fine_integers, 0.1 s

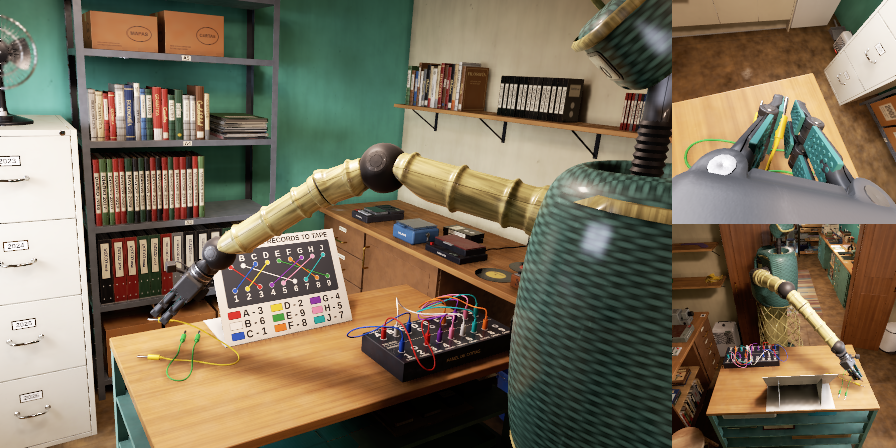R 1099 -8 939, 56 32 -76, 50 -86 0, 12. Camera 12 919 1575, 50 -82 -26, -84 -53 5
109926,-847,93879,-26944,-7317,-9974,1248

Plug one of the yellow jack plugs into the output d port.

108473,-1357,99118,-26855,-7395,-10001,0
